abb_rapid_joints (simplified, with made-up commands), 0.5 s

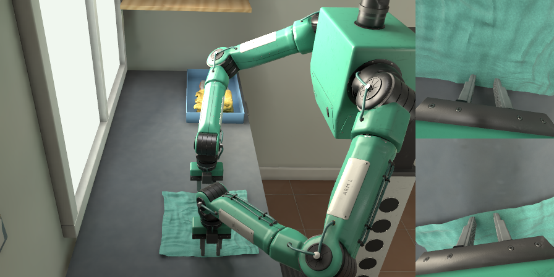R joints 63 19 -104 93 -118 71 -8, 477 -23 795, -1 -1 -100, -100 0 1, 35. L joints 34 45 -65 104 49 -82 -36, 471 239 794, -1 1 -100, -100 0 1, 35. Torso joints 757. Base. Camera 542 1113 1782, -5 -83 -55, -100 3 3
T_ROB_R: MoveAbsJ [62.8,19.1,-103.6,92.8,-118.1,70.9,-8.1], v10, fine, tool0;
T_ROB_R: g_MoveTo 35.0;
T_ROB_L: MoveAbsJ [33.6,44.9,-65.4,103.8,49.0,-81.6,-36.4], v10, fine, tool0;
T_ROB_L: g_MoveTo 35.0;
Set_torso [757.0];
Set_base [0.0,0.0,0.0];

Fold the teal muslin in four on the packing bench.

T_ROB_R: MoveAbsJ [62.5,19.0,-103.8,92.2,-118.5,70.5,-8.3], v10, fine, tool0;
T_ROB_L: MoveAbsJ [33.4,44.7,-65.5,103.1,48.9,-81.2,-36.7], v10, fine, tool0;
